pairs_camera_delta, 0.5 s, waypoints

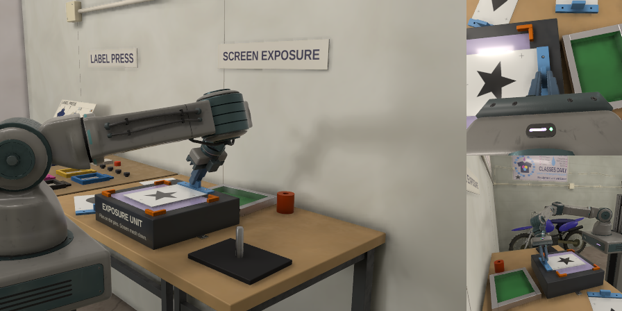R -116 74 1399, -41 72 56, 73 -11 67, 11. Camera 446, 1 -98 -19

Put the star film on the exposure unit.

position x=+0 y=+4 z=+1 rotation rx=+0.0 ry=+0.0 rz=+0.1 grip=+17
